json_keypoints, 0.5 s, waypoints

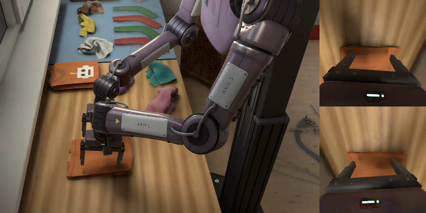R 469 -34 819, 16 -1 -99, -99 5 -16, 106. L 472 95 821, 16 -1 -99, 99 -4 16, 106. Base. Camera 424 882 1717, -13 -75 -65, -99 15 3
{"right": {"points": [448.8, -32.0, 937.6, 530.5, -36.6, 829.6, 406.5, -30.4, 808.8]}, "left": {"points": [452.8, 96.0, 939.3, 534.3, 92.8, 831.1, 410.5, 97.6, 810.6]}, "base": [0.0, 0.0, 0.000]}

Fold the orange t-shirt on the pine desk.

{"right": {"points": [433.1, -30.8, 924.8, 514.7, -35.6, 816.7, 390.7, -29.4, 796.1]}, "left": {"points": [437.7, 96.7, 926.4, 519.0, 93.5, 818.1, 395.1, 98.4, 797.9]}, "base": [-0.1, -0.1, 0.000]}
